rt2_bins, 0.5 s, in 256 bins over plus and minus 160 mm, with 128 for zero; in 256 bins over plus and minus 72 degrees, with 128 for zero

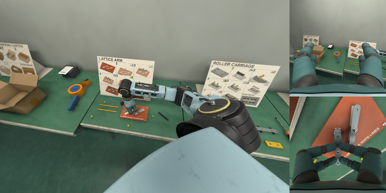R 456 -190 39, 0 0 -100, -99 14 0, 4, tips 19 -10 109, 19 10 109, -19 10 110, -19 -10 109. L 377 376 540, 84 -55 -7, -55 -84 -1, 112, tips 19 66 131, 19 -66 131, -19 -66 131, -19 66 131. Base. Head -38 51. Camera 112 -46 628, 49 -39 -78, -62 -78 0

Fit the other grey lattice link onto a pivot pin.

0 128 127 125 128 128 129 255 128 128 128 128 128 128 128 128 128 128 128 128 128 128 128 128 128 128 0 128 128 128 128 128 128 128 128 128 128 128 128 128 128 128 128 128
